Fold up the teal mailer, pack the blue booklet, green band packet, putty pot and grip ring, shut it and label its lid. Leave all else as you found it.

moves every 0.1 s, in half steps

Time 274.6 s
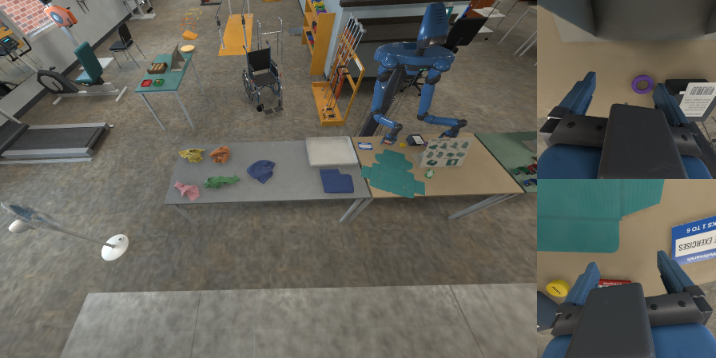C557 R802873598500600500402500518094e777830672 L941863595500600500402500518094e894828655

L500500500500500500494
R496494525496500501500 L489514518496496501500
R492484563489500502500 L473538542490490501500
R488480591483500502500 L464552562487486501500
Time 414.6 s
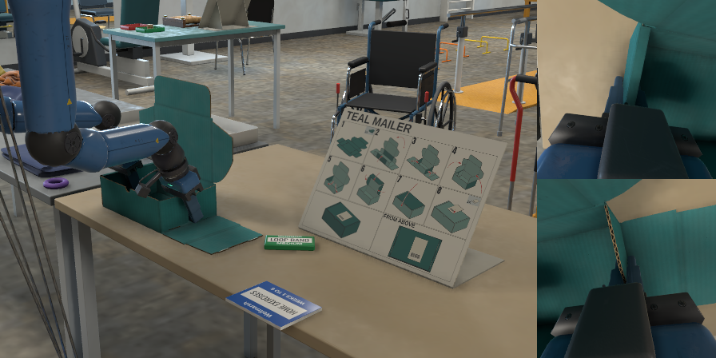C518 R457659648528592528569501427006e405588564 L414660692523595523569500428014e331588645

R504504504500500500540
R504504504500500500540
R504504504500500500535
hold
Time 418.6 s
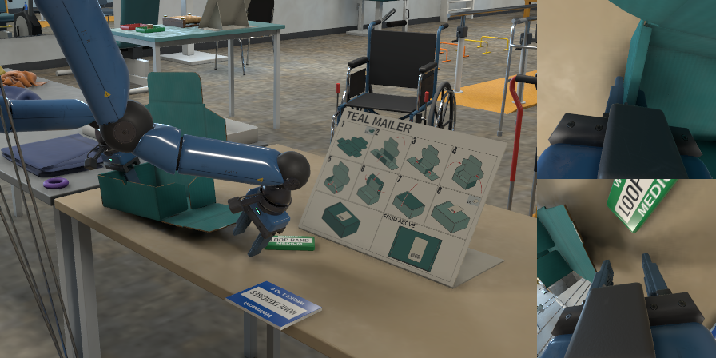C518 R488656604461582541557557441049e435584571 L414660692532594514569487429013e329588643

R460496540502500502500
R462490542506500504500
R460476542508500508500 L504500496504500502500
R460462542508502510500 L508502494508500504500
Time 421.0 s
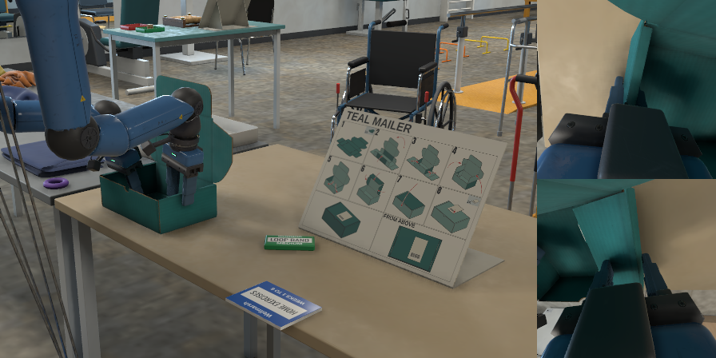C518 R449646646490599512568516429049e410588573 L414660692522595522569500428013e331588645

R512528508494502470500
R516532512510502470500
R520536514520500470500
R520534514524500472500
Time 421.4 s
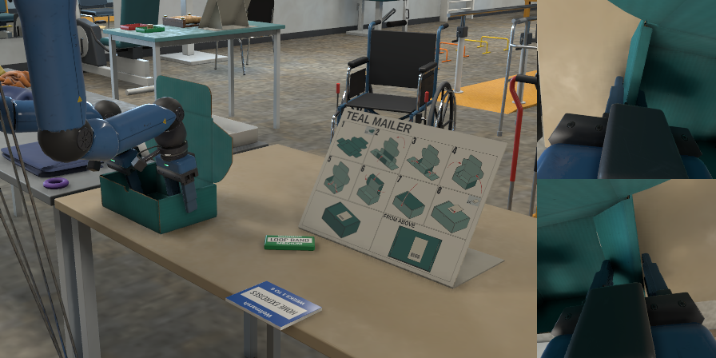C518 R451652648512599512569500428049e407588569 L414660692522595522569500428013e331588645

R514520510516500482500
hold
hold
hold
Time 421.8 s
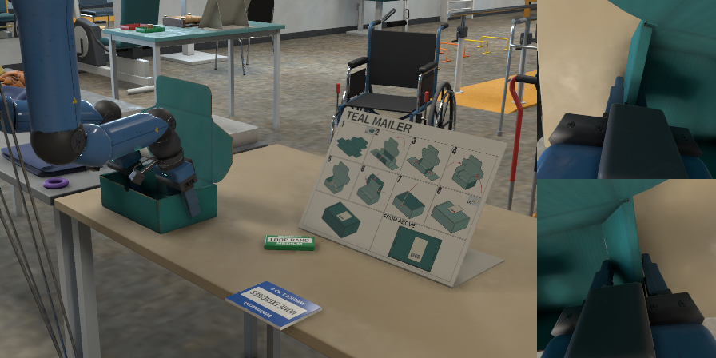C518 R453655649522595521569500428049e406588566 L414660692522595522569500428013e331588645

R512504494502500498460
R520506488504500496460
R522506488502500498460
R518504490502502498500
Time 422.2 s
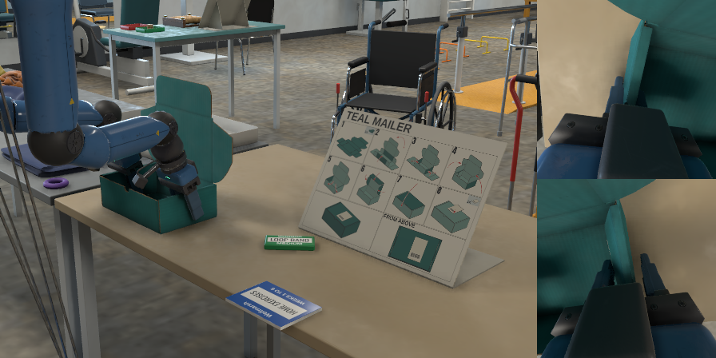C518 R455656648523594523569501428038e405588564 L414660692523595522569500428013e331588645

R514502494500502498462
R512502492
R506502496
R504500498
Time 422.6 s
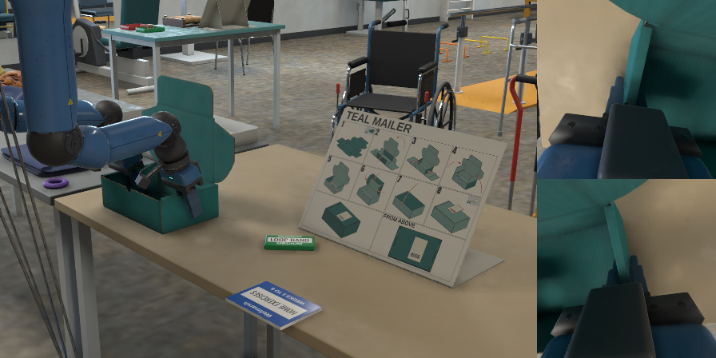C518 R457656647524594524569501428014e405588564 L415660691523595522569500428013e331588645

R504500498498500498500
hold
hold
R504508500500500500508
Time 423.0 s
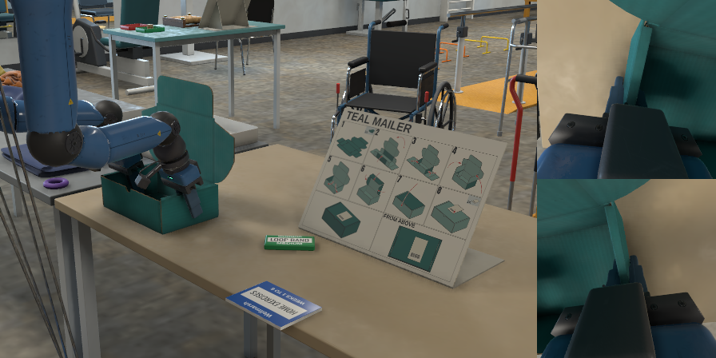C518 R457656647524594524569500428013e405588564 L415660691523595521569500428013e331588645

R504516500
R504524500
R504530500
R504536500500500500508
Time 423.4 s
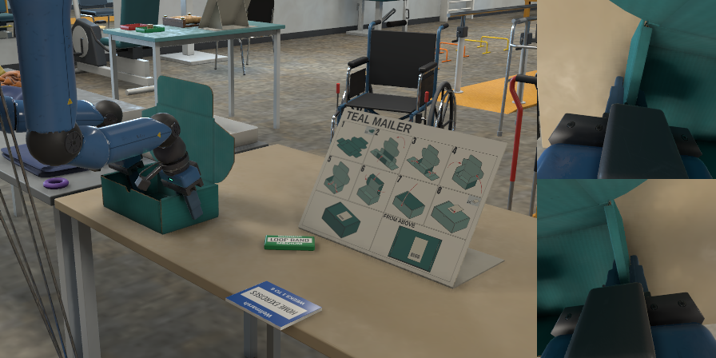C518 R457657647525594524569500428014e405588564 L415660691523595521569500428013e331588645

R502532500
R502528500
R502528500498502500508
R504530500
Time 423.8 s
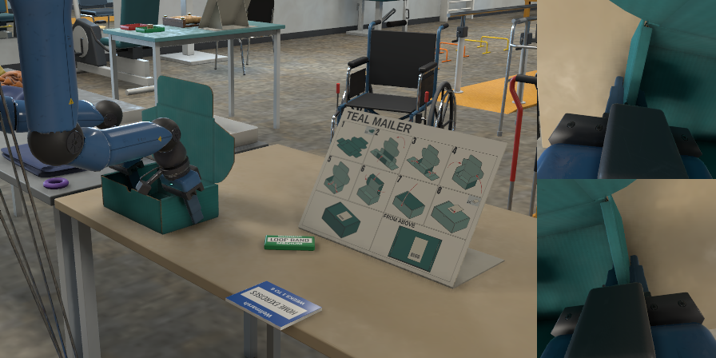C518 R457659647525594524569500428015e405588565 L415660691523595521569500428013e331588645

R504530502
R504530502
hold
hold
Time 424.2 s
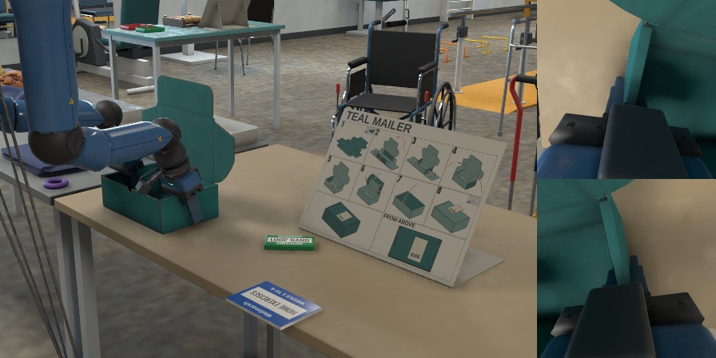C518 R457660647524594523569500428014e406588565 L415660691523595521569500428013e332588645

R504504504500500500500 L504504504500500500500
hold
hold
hold
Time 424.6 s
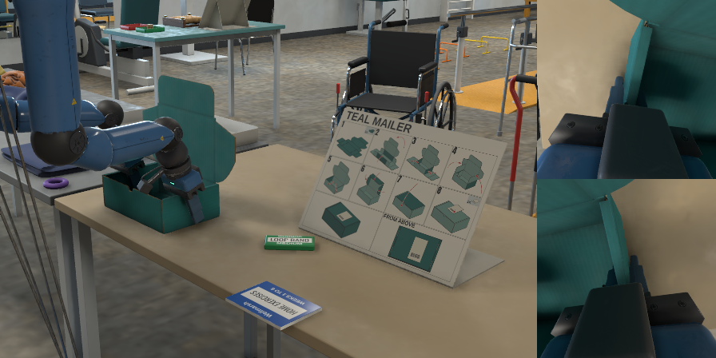C518 R457660647524595522569500428014e406589565 L415660692523595521570500428013e331589645

hold
R500500500500500500500 L500500500
hold
hold
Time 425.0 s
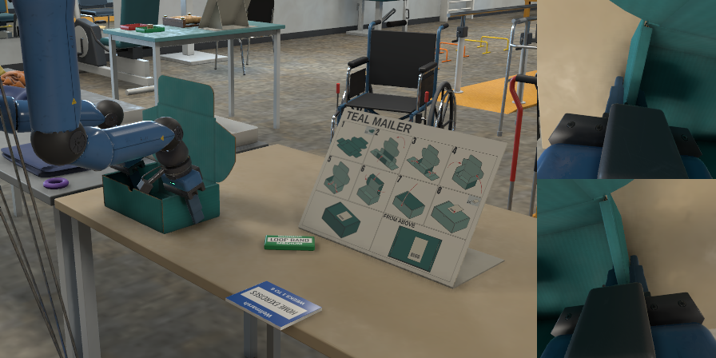C518 R457660647523595522569500428014e406589565 L415660692523595521570500428013e331589645

hold
hold
R500500500500500500512 L500500500500500500513
hold
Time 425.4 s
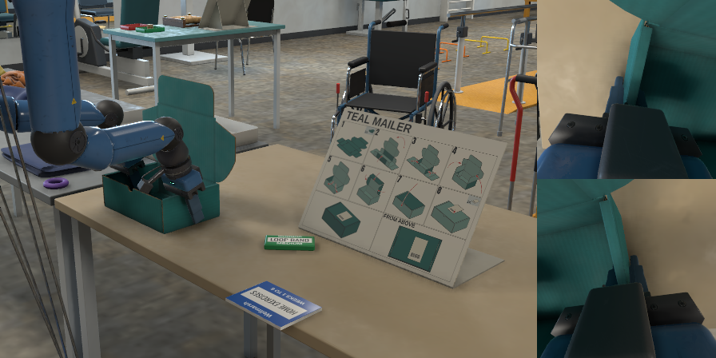C518 R457659647523595522569500428014e406588565 L415660692523595521570500428013e331589645

hold
hold
hold
hold
R500504500500500498500 L498502500
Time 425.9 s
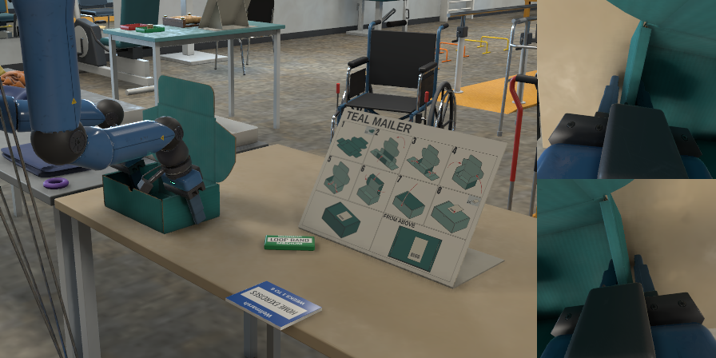C518 R457659647523595522569500428026e406588566 L415659692523595521570500428026e332588645

R500508498502500498500 L496498498504502498500
R498506498502502498500 L494488496506502496500
R498494496 L496476496
R496484496 L496462494
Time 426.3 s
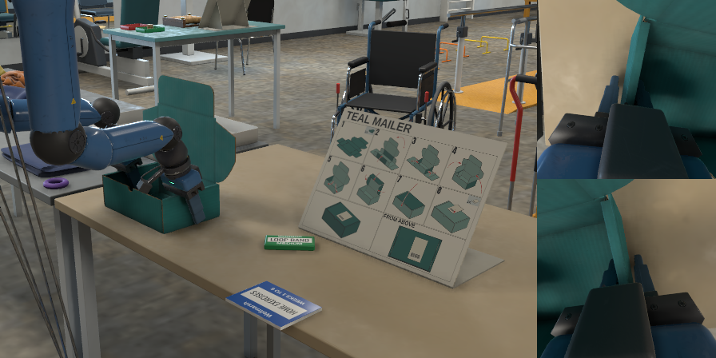C518 R457659647524594522569500428026e405588565 L414657691524594524569500428026e329588644

R498472496502500498500 L492452490498500502500
R494464494500500500500 L488444488494500506500
R492456492498500502500 L484434486490500510500
R488448490494500506500 L474432492488500512500
